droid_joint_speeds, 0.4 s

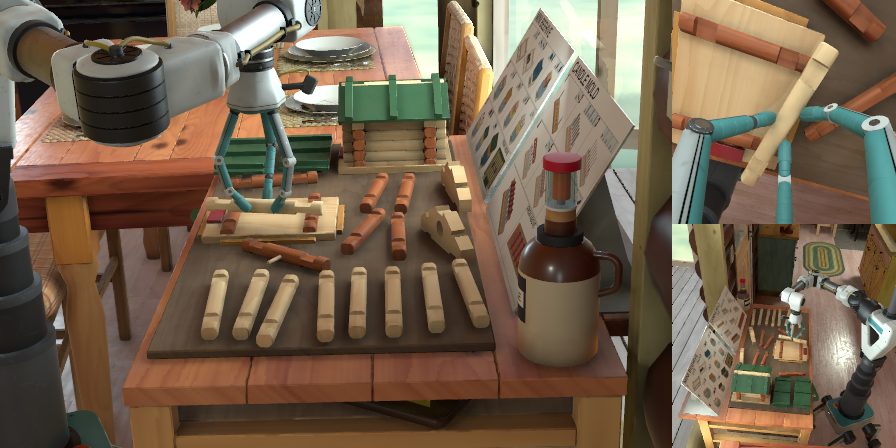R joints 57 79 -50 123 -93 97 -12, 374 -324 71, 0 0 -100, -60 -80 0, 31, tips 0 -16 201, 22 13 200, -21 13 199. Torso joints 312. Base. Camera -116 -1828 620, 35 87 -35, 92 -39 -4

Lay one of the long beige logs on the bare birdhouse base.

[-0.01, -0.07, -0.01, -0.02, -0.05, -0.01, -0.30, 0.91, 0.000, 0.000, 0.000, 0.000, 0.000, 0.000, 0.000, 0.000, 0.000, 0.000, 0.000, 0.000, 0.000]
